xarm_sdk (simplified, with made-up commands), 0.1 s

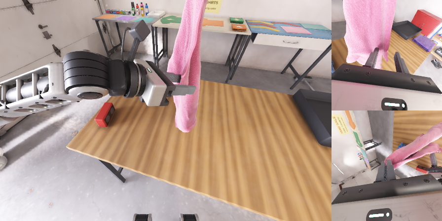R 443 -82 558, 75 -1 -67, -67 1 -75, 4. L 381 -47 328, 42 -83 -37, -89 -46 1, 44. Base. Head 0 48. Camera 119 0 518, 67 0 -74, 0 -100 0
right.set_servo_cartesian([443.3, -81.6, 558.1, -131.8, 0.0, -90.5])
right.set_gripper_position(29)
left.set_servo_cartesian([380.6, -47.2, 327.7, 178.9, -68.0, -61.7])
left.set_gripper_position(340)
base.move(0.0, 0.0, 0.0)
head.move(0.1, 48.1)

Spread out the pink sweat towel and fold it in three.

right.set_servo_cartesian([443.2, -81.6, 558.3, -131.6, 0.0, -90.5])
right.set_gripper_position(7)
left.set_servo_cartesian([380.5, -47.1, 327.8, 179.3, -68.1, -62.1])
left.set_gripper_position(194)
